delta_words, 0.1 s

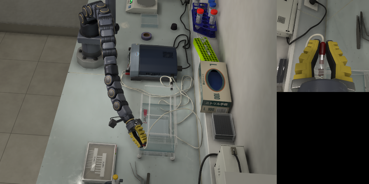R 63 1139 884, 50 28 -82, -45 89 3, 6. Camera 2105, 3 70 71, 100 -4 0

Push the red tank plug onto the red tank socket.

R right 1 down 1 away 5 ccw 1 close 6
